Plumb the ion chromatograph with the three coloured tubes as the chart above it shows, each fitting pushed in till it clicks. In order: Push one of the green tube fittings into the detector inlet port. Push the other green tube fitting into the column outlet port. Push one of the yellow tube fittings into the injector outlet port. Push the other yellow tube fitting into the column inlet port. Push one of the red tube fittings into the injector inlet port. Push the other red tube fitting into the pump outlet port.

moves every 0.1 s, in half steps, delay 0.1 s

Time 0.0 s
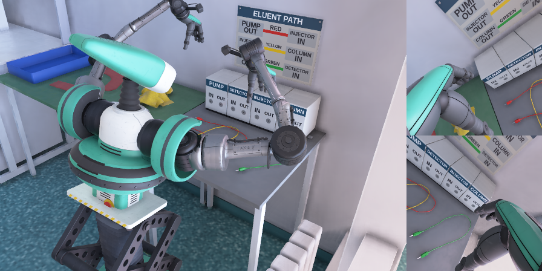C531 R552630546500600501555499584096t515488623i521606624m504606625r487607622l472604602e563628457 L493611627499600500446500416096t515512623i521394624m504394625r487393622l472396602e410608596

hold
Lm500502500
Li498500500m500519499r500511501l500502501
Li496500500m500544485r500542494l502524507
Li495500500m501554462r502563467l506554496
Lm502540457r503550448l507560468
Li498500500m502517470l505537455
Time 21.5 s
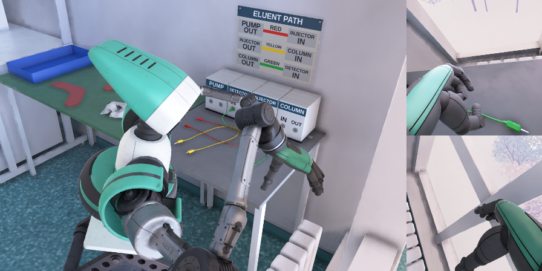C531 R556630419500600501600500505096t515488623i521606624m504606625r487607622l472604602e505624347 L561698546480596480405486528015t517474606i517432608m506456574r490460566l479461560e469644591

L462522500491576487500
L465522498490570489500
L471520497492552493500
L479514499494534497500
L488506499497518499500
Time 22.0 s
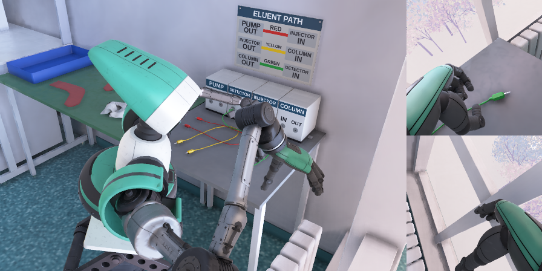C531 R556630419500600501600500505096t515488623i521606624m504606625r487607622l472604602e505624347 L551703546479597486439499579015t517474606i517432608m506456574r490460566l479461560e468644591

hold
hold
L500500500
hold
L495506494
L489512488
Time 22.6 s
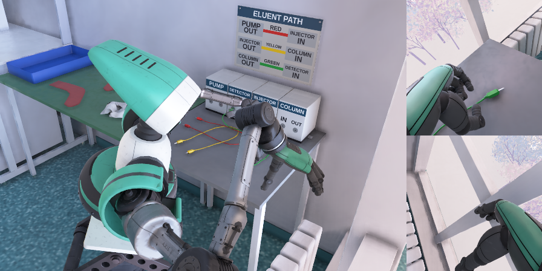C531 R556630419500600501600500505096t515488623i521606624m504606625r487607622l472604602e505624347 L550704546479597486446500584015t517474606i517432608m506456574r490460566l479461560e469645591

L482522482
L477528478
L478532480
L483532484
L491526491
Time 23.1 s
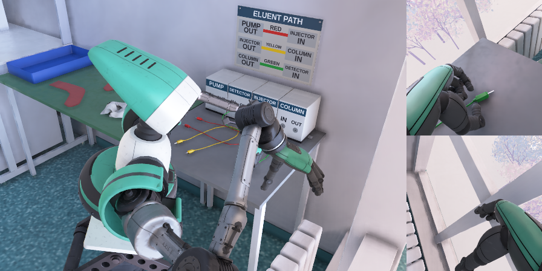C531 R556630419500600501600500505096t515488623i521606624m504606625r487607622l472604602e505624347 L545710541479597486445500584015t517474606i517432608m506456574r490460566l479461560e467645592

L498516496
L500508500
Li500501499
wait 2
L500500500t501495500i501505500
L502498499
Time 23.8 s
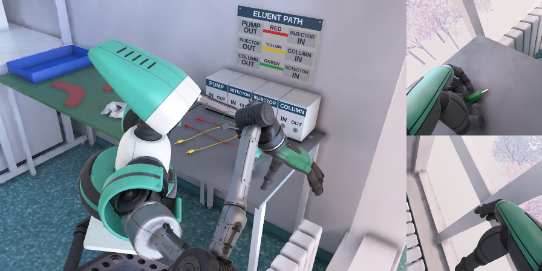C531 R556630419500600501600500505096t515488623i521606624m504606625r487607622l472604602e505624347 L544714540479597486445500584014t517474606i517433607m506456574r490460566l479461560e467645592

Li500505500
Li500505500
L500500500t500499500i500505500
Lt500498500i501505500
Lt500497500i501505500
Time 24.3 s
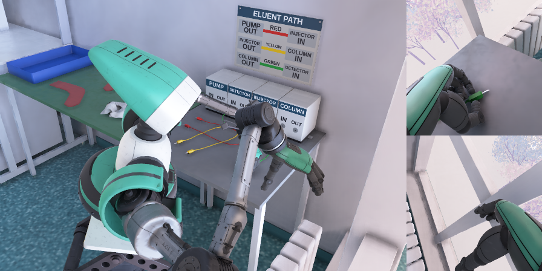C531 R556630419500600501600500505096t515488623i521606624m504606625r487607622l472604602e505624347 L544714540479597486445500584005t518468606i518440608m506456574r490460566l479461560e468645592

Lt500500501i500501500
Lt501492496i502508495m500500498r500500499l500500499
Lt502483490i503516489m500500497r500500497l500500497
Lt503477485i504521484m500500497l501500497
Lt502479487i503519487m500500497r500500497
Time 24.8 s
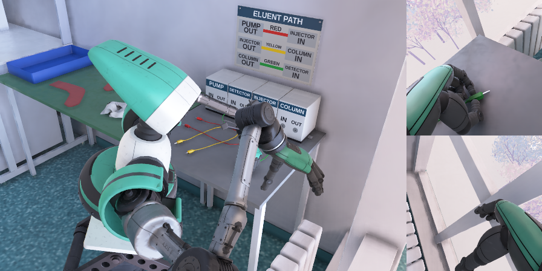C531 R556630419500600501600500505096t515488623i521606624m504606625r487607622l472604602e505624347 L544714540479597486445500584001t518466605i520444607m506456573r490460564l479461559e468645592

L500492500t503477486i504521486m500500497r500500497l501499497
L500484500501496502500i504522485m500500497
L501466502502480504500i505522484m500500497r500500497l500500498
L502454504505460504500t503478485i505522483m500500497r500499497l500500498
L506448508505444506500
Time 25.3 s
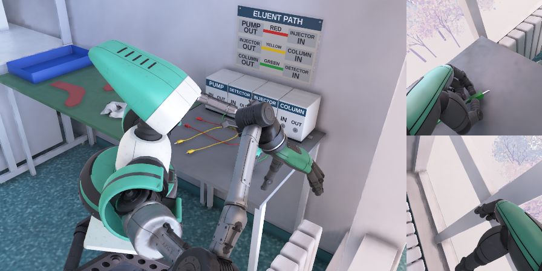C531 R556630419500600501600500505096t515488623i521606624m504606625r487607622l472604602e505624347 L544710540478596485441499580000t518465606i519444608m507456568r490460560l479460554e466644592

L514452513507432510500m500500497r500499498l500499498
L525462521506428511500
L533474528504426512500
L536486531502426512500m500499498r499499499l500499499
L537494532501426515500
